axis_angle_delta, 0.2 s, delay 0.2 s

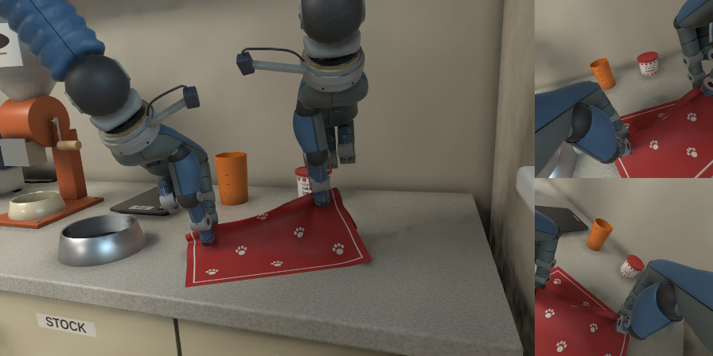R 819 -182 983, 1 -4 -100, 96 27 0, 0, tips 27 63 199, 31 86 201, 11 72 101, -19 69 90. L 750 14 925, 7 -23 -97, -96 -27 0, 0, tips 26 -62 199, 31 -86 201, 11 -72 101, -18 -69 90. Camera 111 -353 1189, 91 35 -24, 34 -94 -6

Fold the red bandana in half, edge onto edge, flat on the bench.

right position: -0.6 -0.5 0.3; rotation: -0.10 0.94 -0.33 0.1; gripper: 0.0; thumb: 0.1 1.5 -0.5; index: 0.2 -1.6 -0.5; middle: 0.0 -0.1 0.0; ring: 0.0 -0.1 0.1
left position: 0.4 0.5 5.0; rotation: 0.27 0.95 -0.18 0.3; thumb: 0.1 -1.0 -0.2; index: 0.2 1.2 -0.3; middle: 0.0 0.0 0.3; ring: 0.0 0.1 0.2
